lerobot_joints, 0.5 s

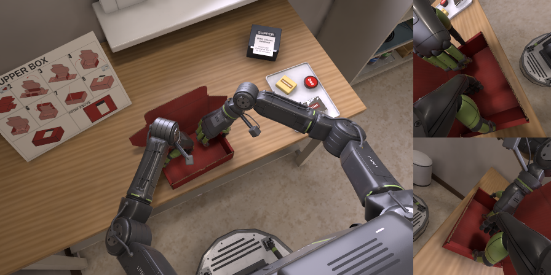R joints 55 22 -60 73 81 -70 -51, 509 -43 865, 0 -4 -100, 3 100 -4, 49, tips 14 16 124, 21 80 126, 4 79 125, -12 80 122, -27 81 109. L joints 54 18 -60 72 58 -85 -33, 508 102 840, -10 43 -90, -22 87 44, 79, tips 15 4 124, 21 -90 125, 4 -91 125, -12 -91 122, -27 -90 109. Torso joints 465. Base. Camera 148 166 1885, 34 -17 -92, -42 -91 1
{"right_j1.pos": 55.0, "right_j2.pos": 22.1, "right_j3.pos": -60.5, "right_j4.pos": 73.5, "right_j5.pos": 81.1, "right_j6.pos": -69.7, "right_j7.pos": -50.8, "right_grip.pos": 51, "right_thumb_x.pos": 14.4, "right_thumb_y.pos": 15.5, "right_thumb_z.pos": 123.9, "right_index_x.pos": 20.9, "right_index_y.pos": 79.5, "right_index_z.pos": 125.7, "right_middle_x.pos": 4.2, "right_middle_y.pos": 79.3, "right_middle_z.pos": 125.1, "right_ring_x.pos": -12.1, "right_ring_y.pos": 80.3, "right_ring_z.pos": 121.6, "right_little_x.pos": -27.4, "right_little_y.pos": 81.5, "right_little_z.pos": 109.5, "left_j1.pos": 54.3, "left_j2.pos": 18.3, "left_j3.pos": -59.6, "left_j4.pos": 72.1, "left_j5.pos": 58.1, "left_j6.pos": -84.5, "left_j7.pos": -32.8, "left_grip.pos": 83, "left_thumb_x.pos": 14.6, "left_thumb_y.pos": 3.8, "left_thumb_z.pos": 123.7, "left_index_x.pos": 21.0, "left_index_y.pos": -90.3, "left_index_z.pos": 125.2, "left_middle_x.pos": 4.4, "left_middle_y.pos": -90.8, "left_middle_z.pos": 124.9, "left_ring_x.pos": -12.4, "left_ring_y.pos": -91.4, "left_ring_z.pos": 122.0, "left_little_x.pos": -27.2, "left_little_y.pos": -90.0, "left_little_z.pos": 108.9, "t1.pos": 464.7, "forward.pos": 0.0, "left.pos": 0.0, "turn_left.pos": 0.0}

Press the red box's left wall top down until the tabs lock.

{"right_j1.pos": 54.4, "right_j2.pos": 22.0, "right_j3.pos": -60.3, "right_j4.pos": 72.7, "right_j5.pos": 81.5, "right_j6.pos": -69.3, "right_j7.pos": -51.8, "right_grip.pos": 53, "right_thumb_x.pos": 15.4, "right_thumb_y.pos": 13.5, "right_thumb_z.pos": 124.9, "right_index_x.pos": 20.9, "right_index_y.pos": 79.5, "right_index_z.pos": 125.7, "right_middle_x.pos": 3.4, "right_middle_y.pos": 79.4, "right_middle_z.pos": 125.1, "right_ring_x.pos": -12.1, "right_ring_y.pos": 80.2, "right_ring_z.pos": 121.6, "right_little_x.pos": -27.4, "right_little_y.pos": 82.0, "right_little_z.pos": 109.1, "left_j1.pos": 52.6, "left_j2.pos": 19.2, "left_j3.pos": -59.0, "left_j4.pos": 71.1, "left_j5.pos": 58.8, "left_j6.pos": -82.0, "left_j7.pos": -34.8, "left_grip.pos": 67, "left_thumb_x.pos": 16.2, "left_thumb_y.pos": -18.0, "left_thumb_z.pos": 124.2, "left_index_x.pos": 21.0, "left_index_y.pos": -89.8, "left_index_z.pos": 125.1, "left_middle_x.pos": 4.4, "left_middle_y.pos": -91.0, "left_middle_z.pos": 125.0, "left_ring_x.pos": -12.3, "left_ring_y.pos": -91.6, "left_ring_z.pos": 122.0, "left_little_x.pos": -28.2, "left_little_y.pos": -92.2, "left_little_z.pos": 107.9, "t1.pos": 464.1, "forward.pos": 0.0, "left.pos": 0.0, "turn_left.pos": 0.0}
